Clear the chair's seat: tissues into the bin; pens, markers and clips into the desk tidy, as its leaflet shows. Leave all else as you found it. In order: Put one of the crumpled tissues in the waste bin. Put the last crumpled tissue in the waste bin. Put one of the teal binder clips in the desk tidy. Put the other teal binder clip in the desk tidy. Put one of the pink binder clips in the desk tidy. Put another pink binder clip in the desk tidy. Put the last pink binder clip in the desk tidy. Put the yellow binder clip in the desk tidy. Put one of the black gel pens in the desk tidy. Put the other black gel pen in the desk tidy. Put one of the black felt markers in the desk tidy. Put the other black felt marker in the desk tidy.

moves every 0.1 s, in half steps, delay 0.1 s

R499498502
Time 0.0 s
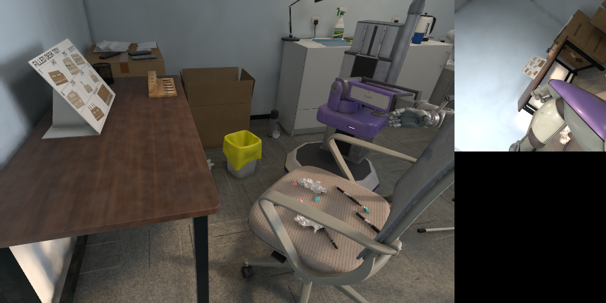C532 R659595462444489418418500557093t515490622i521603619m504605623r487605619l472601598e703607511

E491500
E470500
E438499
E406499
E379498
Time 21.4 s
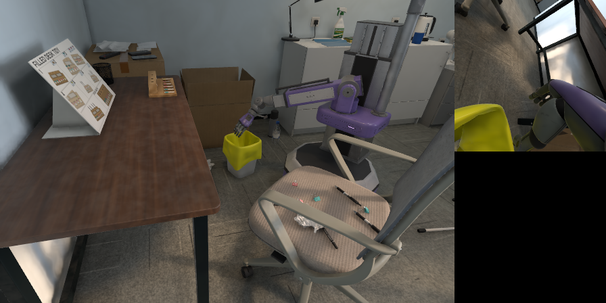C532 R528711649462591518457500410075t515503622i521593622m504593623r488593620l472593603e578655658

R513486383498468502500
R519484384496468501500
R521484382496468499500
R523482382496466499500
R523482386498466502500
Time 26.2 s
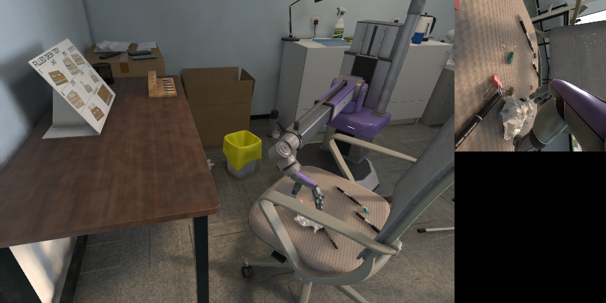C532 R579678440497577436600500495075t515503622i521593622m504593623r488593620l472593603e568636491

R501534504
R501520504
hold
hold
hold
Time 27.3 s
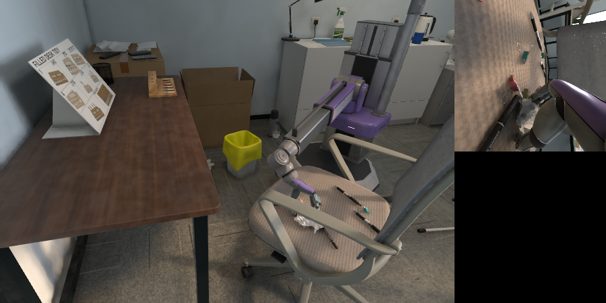C532 R579687441497576436600500495064t515508622i521587623m504587623r488588620l473588605e568643492

Rt500503500i500493500m500495500r500496500
Rt500503500i500493500m500495500r500496500l500501500
Rt500503500i501493500m500495500r500495500
Rt500503500i501494500m500495500r500496500l500499500
Rt500503500i501494500m500495500r500495500l500497501
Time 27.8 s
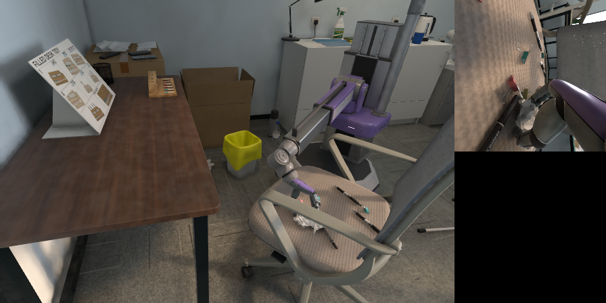C532 R579687441497576436600500495052t515512622i520580623m504579623r488581620l473586605e568643492

Rt500504500m500495500r500495500
Ri500495500m500495500r500495500l500499500
Rt500503500i500495500m500495500r500494500l500497501
Rt500503500m500495500r500494500l500496501
Rt500504500i501495500m500494500r500494500
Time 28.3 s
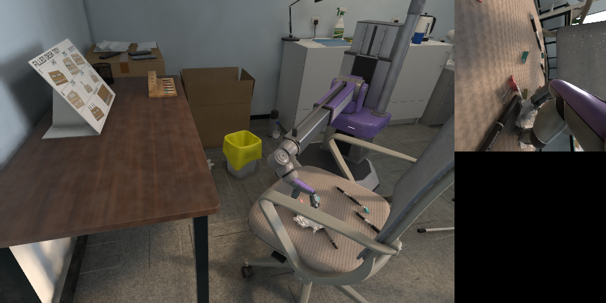C532 R579687441497576436600500495041t515517622i520575623m504571623r488573620l472582606e568643492

Rt500504500m500494500r500494500l500496501
Rt500505500i501495500m500494500r500494500l500495501
Rt500505500i500494500m500494500r500494500l500495501
Rt500505500i500494500m500494500r500494500l500495501
Rt500505500i500492500m500494500r500494500l500495500
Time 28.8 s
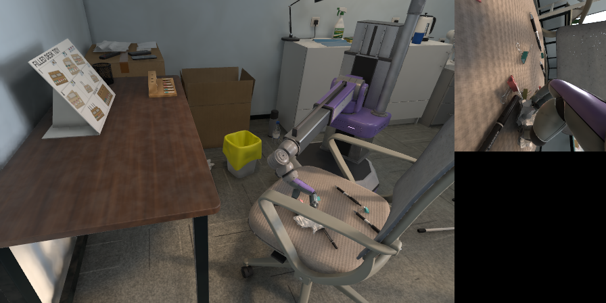C532 R579687441497576436600500495030t515522622i520571623m504562623r488563620l472575608e568643492

Rt500506500i501492500m500494500r500494500
Rt500506500i501491499m500493499r500494500l500497500
Rt500506499i501491498m500493499r500494500l500494500
Rt500507499m500493499r500494500l500494500
Rt500507499i500495499m500494499r500494500l500495500
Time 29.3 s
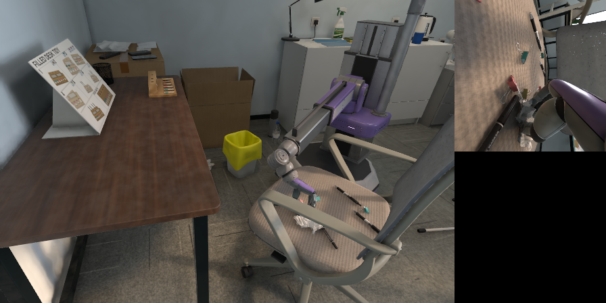C532 R579687441497576436600500495015t515528622i521562623m504553623r488553620l472567608e568643492

Ri500499500m500495500r500495500l500495500
Rt500507499l500496500
Rt499507500i500499500l500495500
Rt499508500l500495500
Rt500508499l500495499
